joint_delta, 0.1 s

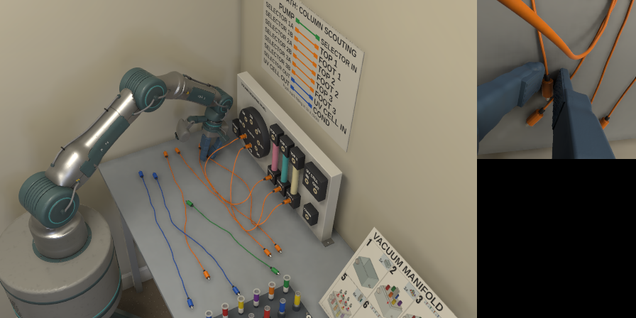R joints -10 58 72 6 64 -72, 638 132 12, -26 5 -96, -95 18 26, 17. Torso joints 161. Base. Camera -201 -1169 1451, 44 58 -69, 79 -61 0

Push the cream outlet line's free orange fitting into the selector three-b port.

R504501500496502504500
